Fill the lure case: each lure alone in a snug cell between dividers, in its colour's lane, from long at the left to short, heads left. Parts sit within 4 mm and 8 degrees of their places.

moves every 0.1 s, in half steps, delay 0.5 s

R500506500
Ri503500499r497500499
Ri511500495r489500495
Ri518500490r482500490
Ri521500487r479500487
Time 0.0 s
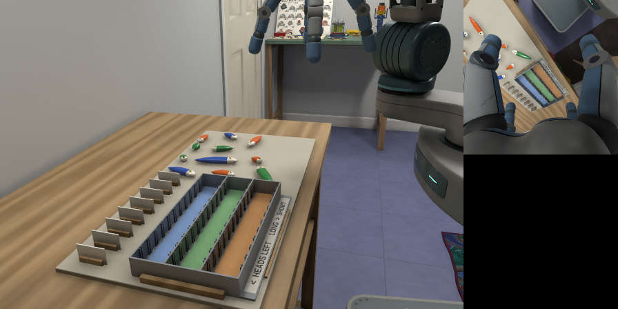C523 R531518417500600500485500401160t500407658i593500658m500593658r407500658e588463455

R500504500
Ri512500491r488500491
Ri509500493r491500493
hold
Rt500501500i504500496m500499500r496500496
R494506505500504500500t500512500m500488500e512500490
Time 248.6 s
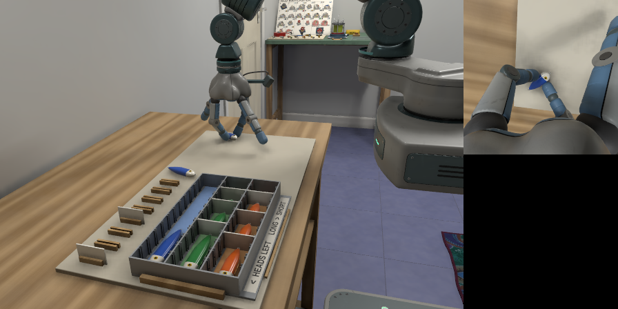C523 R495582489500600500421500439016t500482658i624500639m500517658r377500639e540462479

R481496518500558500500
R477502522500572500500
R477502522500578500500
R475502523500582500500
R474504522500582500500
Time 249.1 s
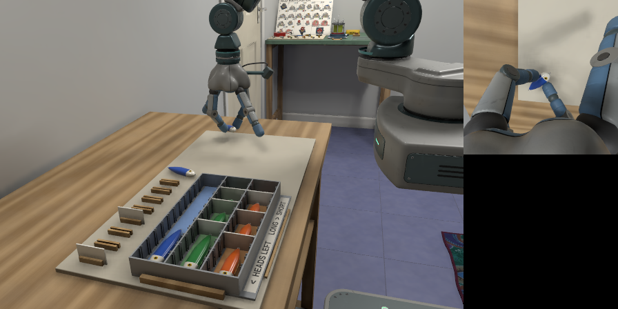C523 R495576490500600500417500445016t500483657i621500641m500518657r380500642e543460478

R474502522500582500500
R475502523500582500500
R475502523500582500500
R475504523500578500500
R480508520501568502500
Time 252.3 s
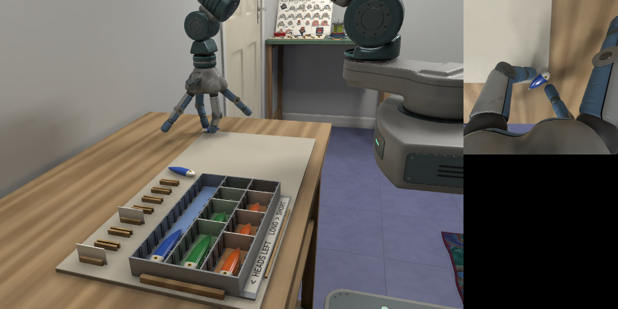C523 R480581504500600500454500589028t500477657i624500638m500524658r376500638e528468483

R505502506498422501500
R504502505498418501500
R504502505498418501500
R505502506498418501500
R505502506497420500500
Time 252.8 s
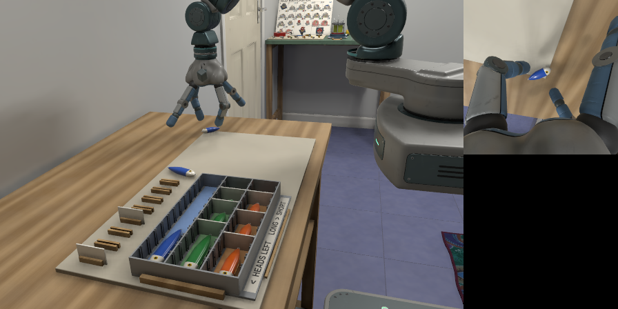C523 R480576504500600499428500569060t500460657i624500638m500539658r376500638e532466483

R505504506499424498500
R504506505500434500500
R503508503500454500500
R503506503500472500500
R501506502500486500500
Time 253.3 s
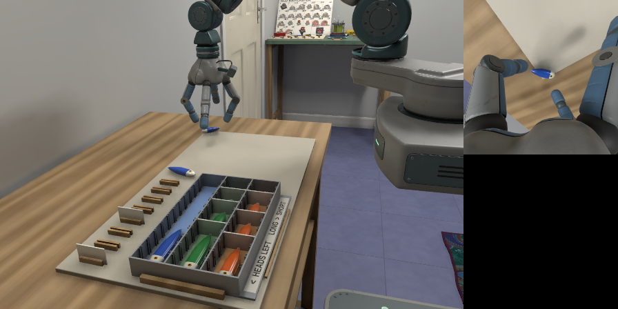C523 R482576506500600497400500501066t500457657i624500638m500543658r376500638e534467485

R500504500500494500500
hold
hold
hold
R494518490500502500500
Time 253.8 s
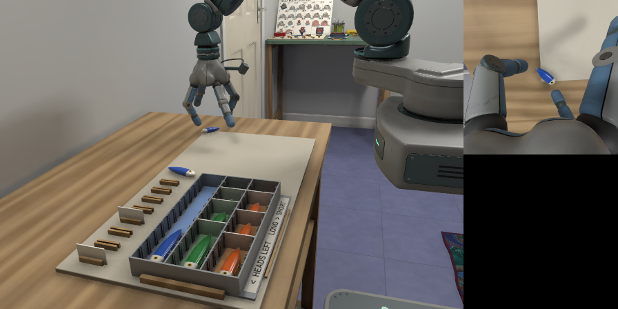C523 R483577507501600497410500457066t500457657i624500638m500543658r376500638e534468487

R487532482
R487532485500502500500
R495520494t500505500m500494500
R500512500
Rt500505500m500494500
R500504500t500502500m500499500
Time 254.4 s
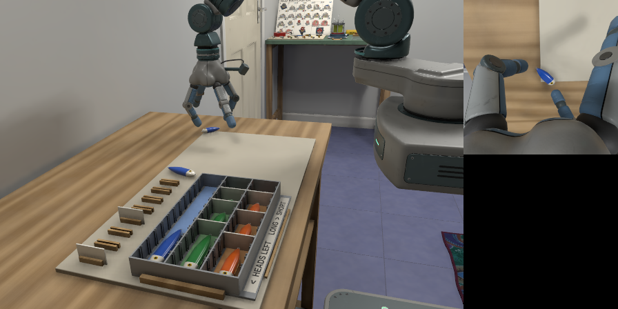C523 R483578507501600497410500456066t500457657i624500638m500543658r376500638e533469487

Rm500498499r501500501
Ri499500501r502500502
Rm500497499r503500503
Rm500498500
Ri499500501
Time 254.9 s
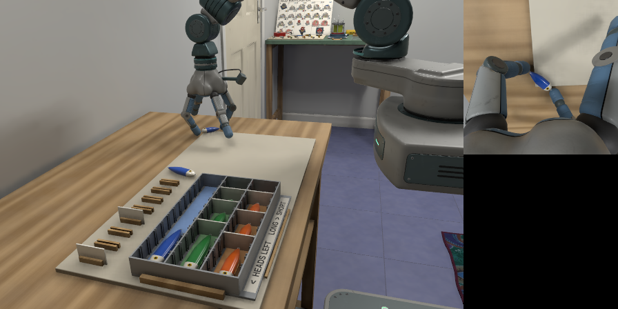C523 R481583504501600497410500457056t500462657i624500638m500537658r376500638e530471486

hold
R500494500r499500499
R500478500r499500499
R502460493500498500500
R506444479500496500500
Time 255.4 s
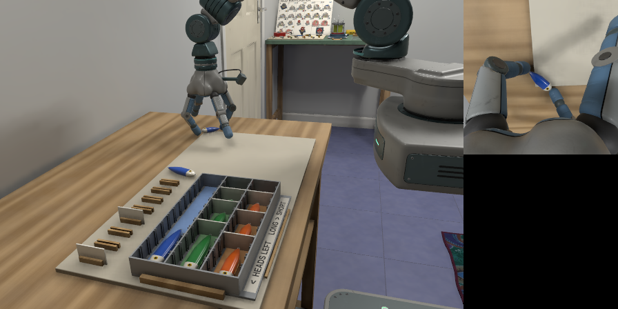C523 R481583504501600497410500457056t500462657i623500639m500537657r378500640e530471486

R514444454500488500500r501500501
R519456424500482500500r502500501
R523474397499476498500e531468453
R524490380499472498500e527474448
R524500373499470498500e516478445
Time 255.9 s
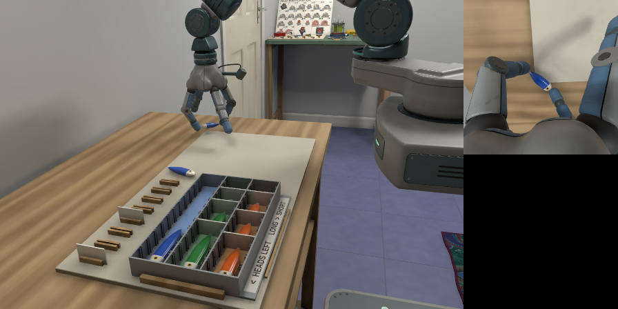C523 R481579504501600497410500457056t500462657i622500640m500537658r378500640e532469485

R515502369500468500500e508484444
R510504369499468498500
R505502370499470498500
R500502369499470498500
R491502369500470500500
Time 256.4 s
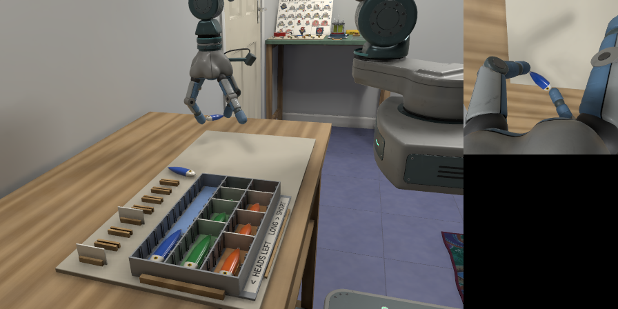C523 R485569486502600497417500444056t500462657i622500640m500537658r380500641e541459474

R487502370500468500500
R480504371500468500500r499500500
R474508376499470498500
R469516385497474500500
R472520408498478501500r501500501
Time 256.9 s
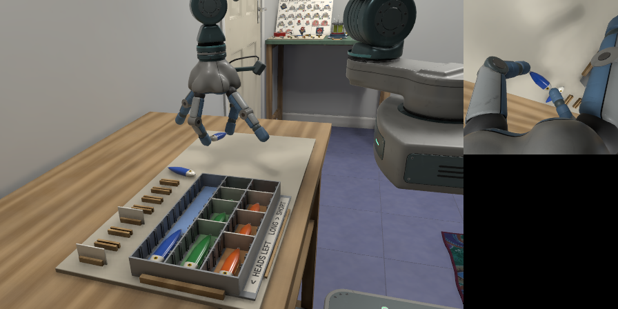C523 R488569448503600498438500421056t500462657i622500640m500537658r380500641e540456459

R480520439498484501500r499500499
R489514468
R497508490500498500500
R499502498
Rr501500501
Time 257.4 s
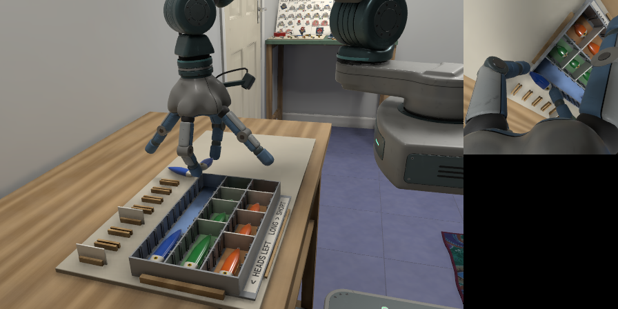C523 R483570415504600499462500407056t500462657i622500640m500537658r379500641e530460440

R498502501498500501500
hold
Rr499500499
R502504499r499500499
R500514500
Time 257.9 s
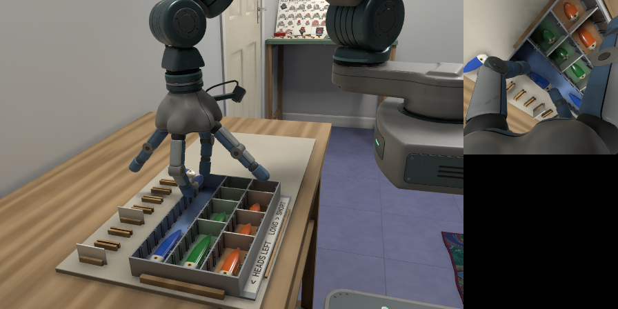C523 R480573406504600499469501405056t500462657i622500640m500537658r378500640e526463434

R500526500
R500534500r501500501
R500534500r502500501
R501526502
R500518500
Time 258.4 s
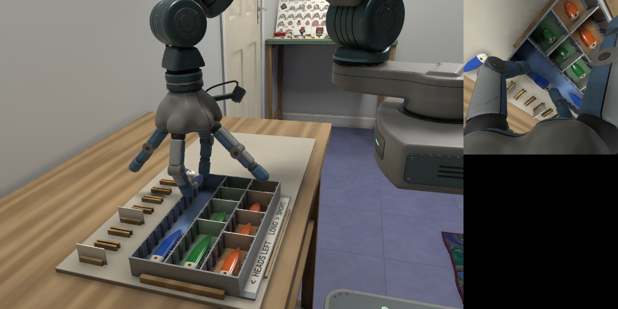C523 R480573406503600499469500405056t500462657i622500640m500537658r378500640e526463434

R500512500
R500508500m500499500
hold
R500504500t500499500m500501500
Rt500496500m500503500
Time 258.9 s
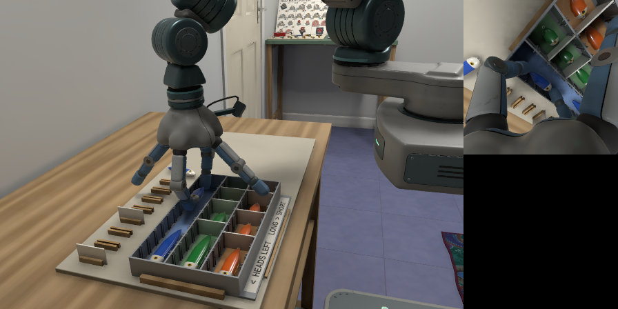C523 R480580406503600499469500405056t500462657i622500640m500537658r380500641e523466433

Rt500495500m500505500
hold
hold
Rm500502500
hold
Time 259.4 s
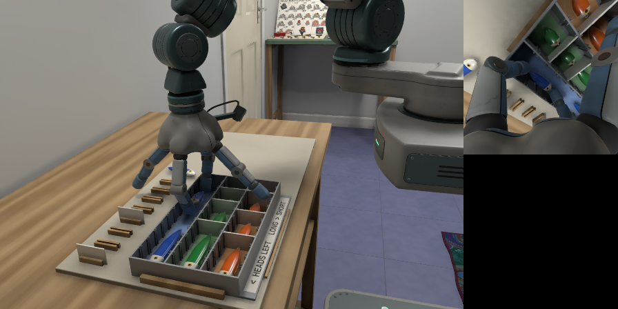C523 R480581406503600499469500405056t500462658i622500640m500537658r380500641e523467432

hold
R500486500
R500470503
R500456506t500501500i501500499r498500499
R498452513502502499500t500506500i502500498m500493500r496500497
R490464532500506497500t500512500m500487500r496500497
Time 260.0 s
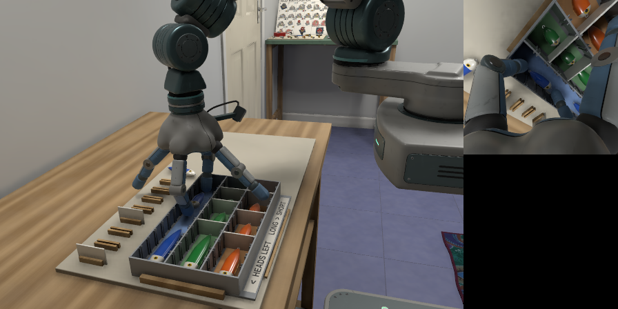C523 R480581406503600499469500405066t500457658i622500640m500542658r380500641e523467432

R484482558499512496500t500512500m500487500
R474494590498520494500t500512500m500488500
R469500610498526494500t500501499i499500500m500497499r501500501e490510563
R468508614496526493500t500501499i499500501m500497499e484516565
R471512603498522494500t500502500m500498499r501500500e485518557
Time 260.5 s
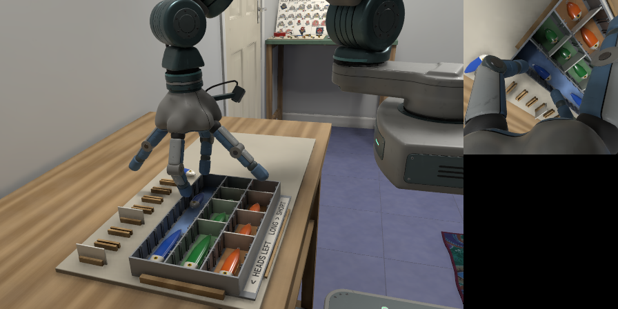C523 R479572408504600499468500405059t500461658i623500639m500539658r378500639e526463435

R478514573499516496500t500503500i499500501r501500500
R488512544499510498500i498500502m500498500r501500501
R494508521r502500502
R498504507500502500500r502500502
Rt500502501i502500498r498500498
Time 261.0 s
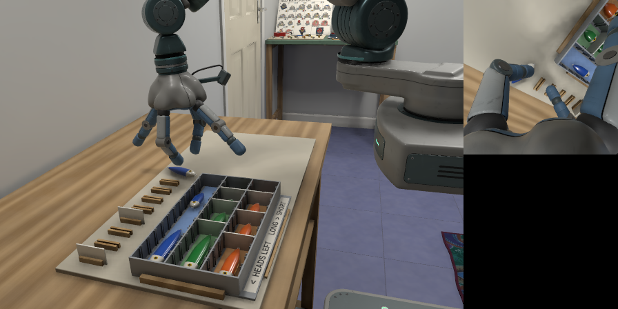C523 R472571433509600495450500413037t500471657i623500639m500527657r377500639e524464448

Rt500500501i502500498r499500499
Rt500500499i501500499m500499500r500500499
R500512497t500501499i501500499r500500499
R499528490i498500502m500498500r501500501
R498540486499500498500t500502500i497500503
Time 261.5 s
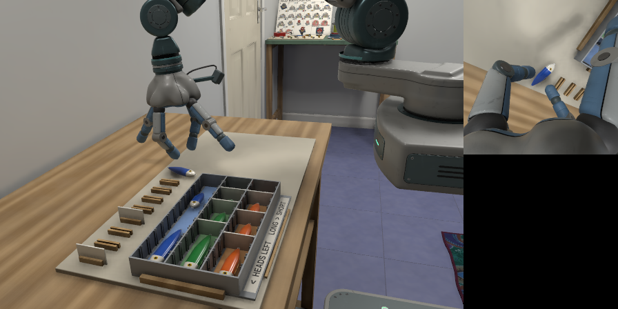C523 R470572441510599494445500417032t500474657i621500641m500525657r378500640e522467455

R497540484497502497500
R498532488t500498500i502500498m500501500r498500498
R500522494t500499501r498500498
R502514499t500503501m500496501
R500510500m500496500
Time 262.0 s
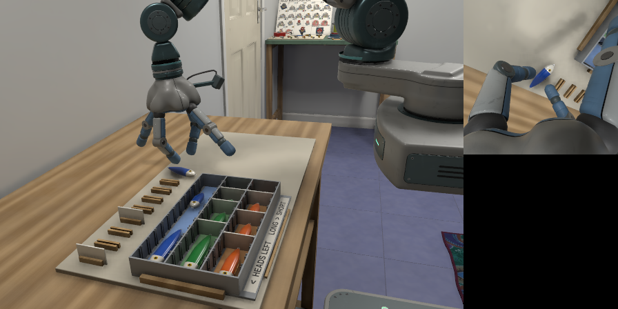C523 R470575440510599494445500417030t500475657i623500639m500524657r378500639e521468454

Rt500505500i501500499m500495500
Rt500506500m500495500
Rm500495500
Rt500506500m500495500
Rt500502499m500498499r501500501
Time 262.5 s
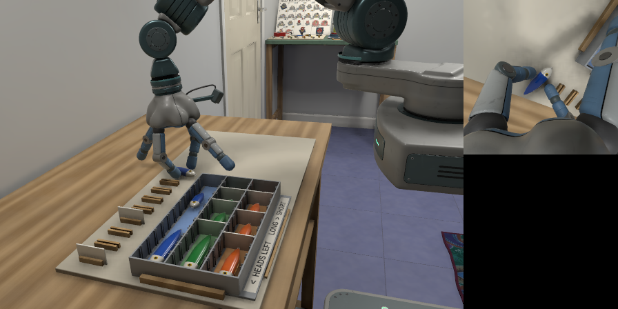C523 R470582438511599493444500417029t500476658i623500639m500523657r376500638e517471452

R500504500i499500501m500498498r503500503
Ri498500502r504500503
Rr504500503
hold
R500494500
R500478500i499500501r501500501
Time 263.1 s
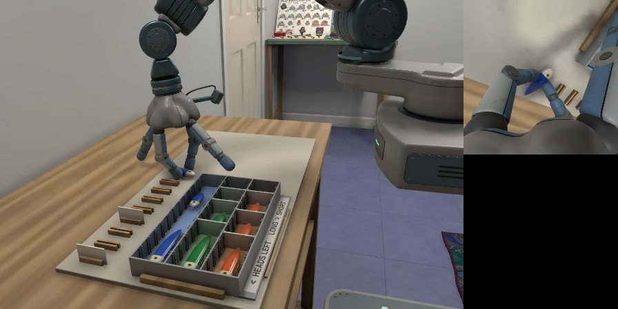C523 R470582438511599493444500417016t500483659i624500638m500518658r376500638e516472452

R501460502
R501444504500502500500
R503448516500514500500
R506464535500532500500
R509482558500552500500
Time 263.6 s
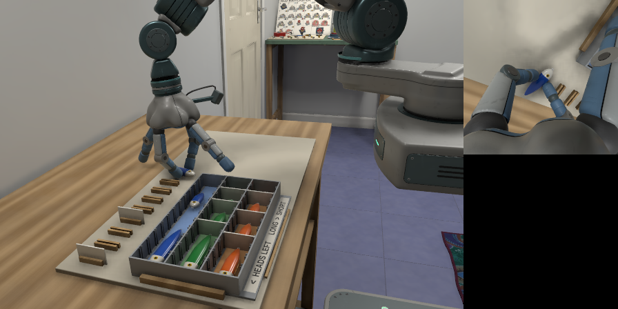C523 R470582438511599493444500417017t500482658i622500640m500518657r381500642e517471452

R515494579500570500500
R516502591499582498500
R517502595499586498500
R517502595500586500500
R516502596500586500500
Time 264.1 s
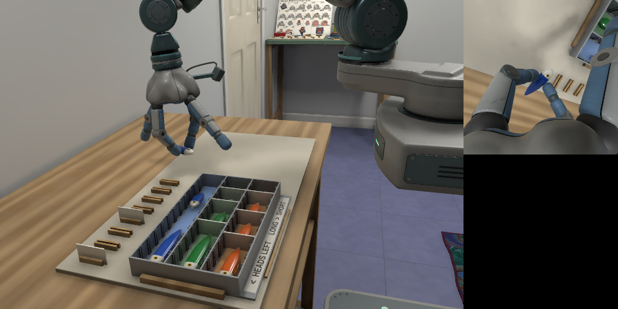C523 R470570441510599492435500424017t500482658i621500641m500518657r382500643e523465455

R517502595500586500500
R517502595500588500500
R517506595500588500500
R517514595502586499500
R515526586502580499500e512508537
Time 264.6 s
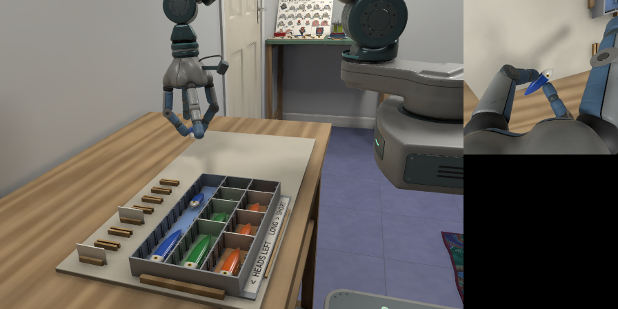C523 R474569464502599487401500486017t500482658i621500641m500518657r382500643e530462468

R513536575501572502500
R511542559501554502500
R507544533500532500500
R502538514500514500500
R501528504
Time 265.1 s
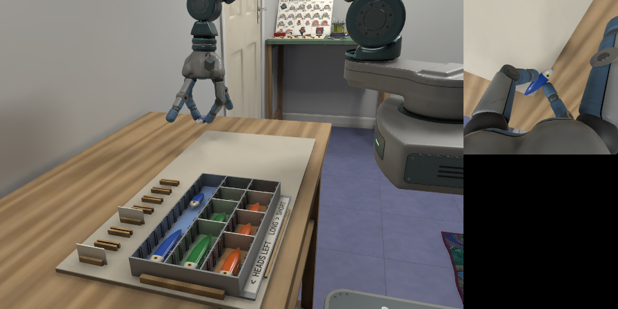C523 R478570490492599489421501562017t500482658i621500641m500518657r382500643e536460479

R500518500
R499510498
R500506500t500501500m500499500
Rt500501500m500501500
Rt500498500m500502500
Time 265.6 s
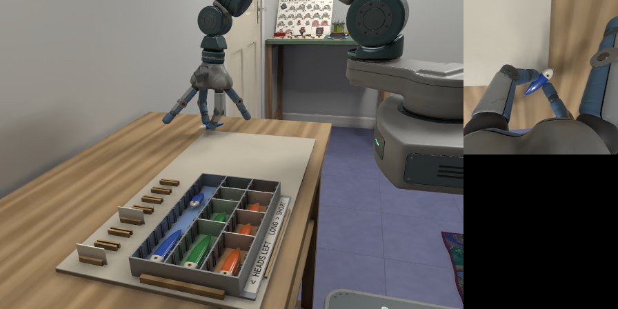C523 R480580503489599493454501589017t500482658i621500641m500518657r382500643e534465486

Rt500495500m500504500
Rt500493500i501500499m500506500r498500499
Ri502500498m500504500r496500497
Rt500498500r496500497
Ri502500498r497500497
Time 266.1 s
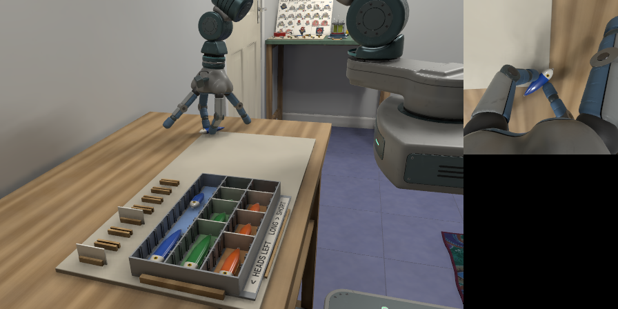C523 R480582503489599494454500589017t500482658i621500641m500518658r382500643e533466486

hold
hold
R500490500i501500499r499500499
R500476500
R502472499500494500500
R500476500500486500500t500495500m500505500
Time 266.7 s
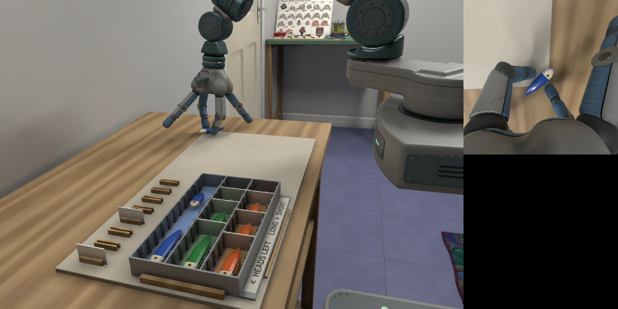C523 R480582503489599494454500589029t500476658i623500639m500524658r378500640e533466486

R500488503500472500500t500483500m500517500
R501496504502460499500t500476500m500528500
R504502505502448499500t500477500m500524500
R504502505500442500500t500486499
R504502507500442500500
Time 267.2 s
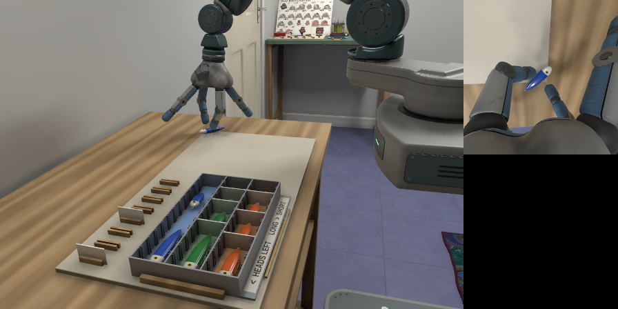C523 R481577503489599493451500587029t500476658i624500638m500524658r376500639e535464485

R502502506502442499500
R503502503502440499500
R504504505502440499500
R504502507500442500500
R501502504500442500500
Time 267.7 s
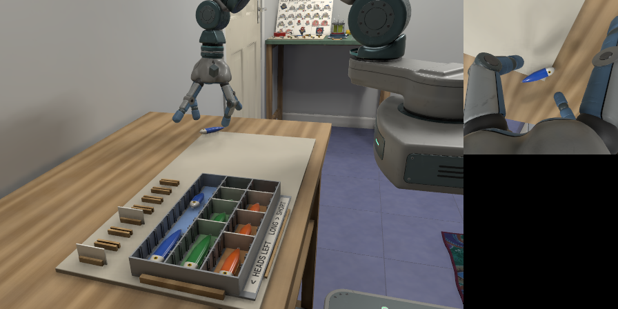C523 R481576504493599490419500559086t500447658i624500638m500552658r376500639e536465487

R503502503502440499500
R504502505503442500500
R504504505501446502500
R503506503500452500500
R501508502500466500500
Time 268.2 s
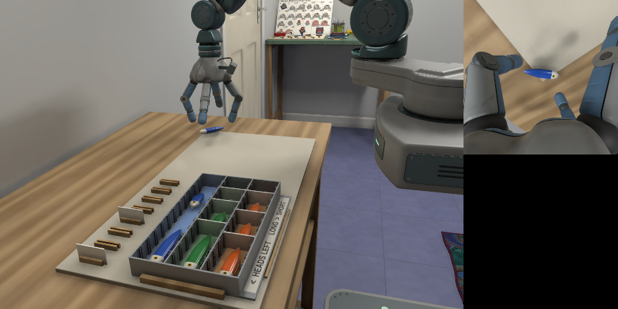C523 R482576505499599488400500509088t500446657i624500638m500553658r376500639e535467489

R500508500500480500500
hold
R500504500502496499500
hold
hold
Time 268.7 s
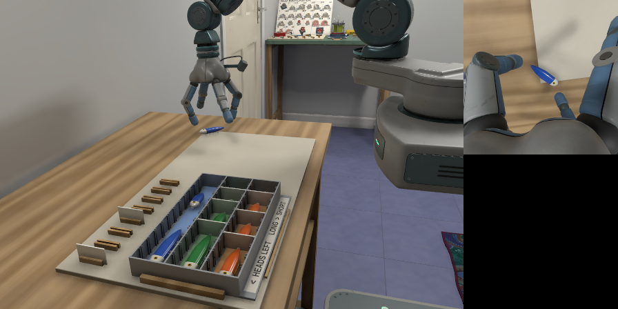C523 R483577506504599490408500461088t500446657i624500638m500553658r376500639e533469489

hold
R494518490
R487532482
R490532485
R496520495t500505501m500495500e498510501
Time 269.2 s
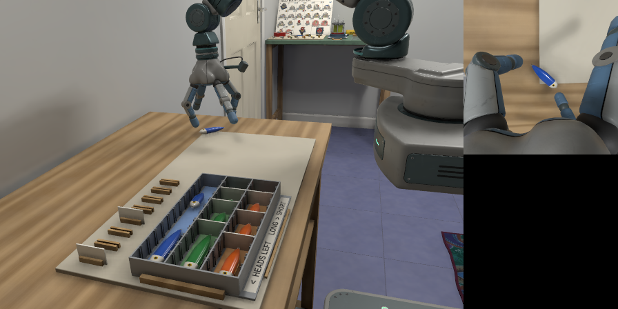C523 R483577506505599491411500454088t500446657i624500638m500553658r376500639e533470489

R503512500
Rt500505500m500495500
R499504498t500502499
Rt500502499i499500501m500498499r501500500
Rr501500501
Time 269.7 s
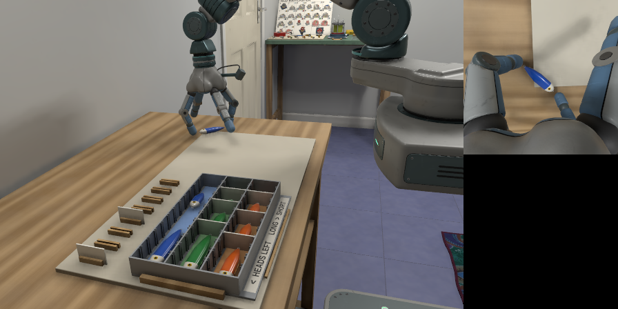C523 R481582504505599491411501454088t500447657i624500638m500553658r376500639e530472488

Rr502500502
Ri499500501m500498500r502500502
hold
hold
R500486500
R502470499
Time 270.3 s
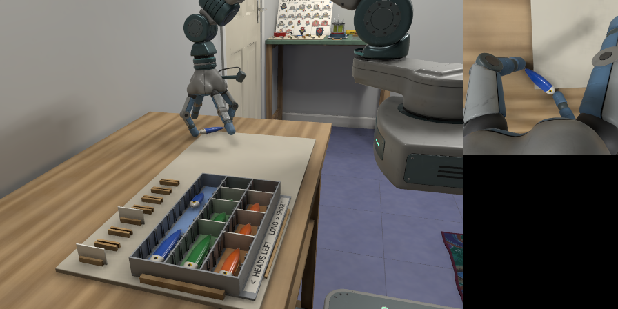C523 R482583504505599491411501454078t500452657i624500639m500549658r377500639e530473489

R504452489498498501500
R507442474498494501500
R513448444500488500500
R520462415500482500500
R522482393499478498500
